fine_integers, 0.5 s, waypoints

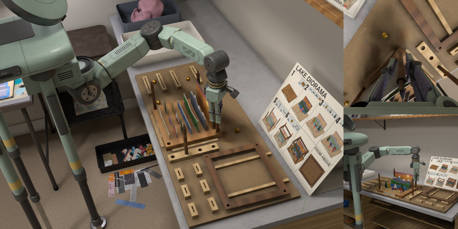R 672 -295 122, -1 -1 -100, -80 -60 1, 24. Base. Camera 117 -1370 1126, 25 73 -63, 92 -39 -9
67153,-29452,12220,28031,-13953,-70,2420,0,0,0

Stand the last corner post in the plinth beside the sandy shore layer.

67127,-29445,20412,27993,-14007,-59,2416,-10,-5,1
